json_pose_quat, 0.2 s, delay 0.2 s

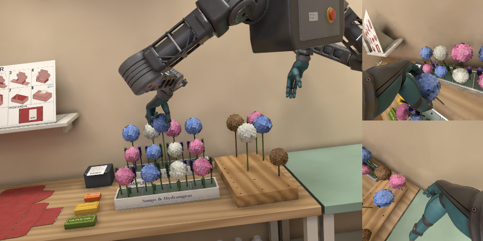R 250 -395 340, -25 49 -83, 77 -43 -48, 96, tips 15 -12 123, 21 106 124, 4 106 125, -13 107 122. L 537 169 289, 1 -4 -100, -98 -20 0, 62, tips 15 -6 124, 24 -83 125, 6 -82 125, -10 -40 65. Base. Camera -635 1067 617, 74 -64 -21, -67 -74 -11
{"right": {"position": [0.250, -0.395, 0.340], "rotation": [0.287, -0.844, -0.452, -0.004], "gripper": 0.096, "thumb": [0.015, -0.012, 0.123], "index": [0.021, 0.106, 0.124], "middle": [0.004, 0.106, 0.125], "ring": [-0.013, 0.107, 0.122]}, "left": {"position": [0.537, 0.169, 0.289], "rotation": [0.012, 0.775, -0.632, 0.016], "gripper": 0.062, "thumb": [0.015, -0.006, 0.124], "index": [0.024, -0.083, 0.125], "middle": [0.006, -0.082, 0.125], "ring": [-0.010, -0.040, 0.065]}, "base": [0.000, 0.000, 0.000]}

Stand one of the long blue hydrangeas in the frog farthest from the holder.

{"left": {"position": [0.583, 0.257, 0.286], "rotation": [0.019, 0.777, -0.629, 0.025], "gripper": 0.047, "thumb": [0.015, -0.009, 0.124], "index": [0.023, -0.080, 0.125], "middle": [0.006, -0.081, 0.125], "ring": [-0.010, -0.041, 0.065]}}
